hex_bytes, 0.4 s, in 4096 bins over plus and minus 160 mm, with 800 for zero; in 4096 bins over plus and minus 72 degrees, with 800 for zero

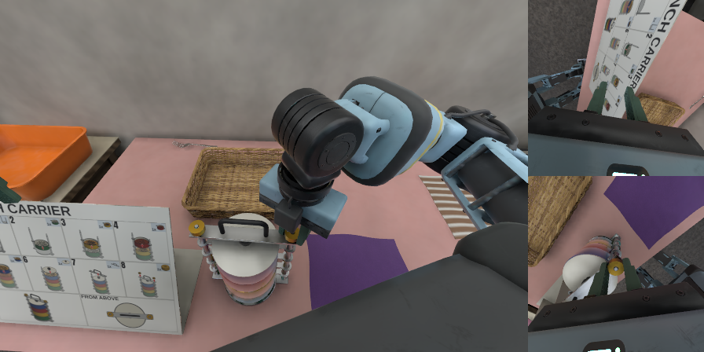R 51 331 183, -1 100 1, 82 1 -57, 26. L -375 239 169, 0 100 0, -7 0 100, 32. Base. Head -18 46. Camera 1370, 0 72 70, 100 0 0

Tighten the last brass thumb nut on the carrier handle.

8008008007FF8008069F5800800800800800800B4B800800800800800
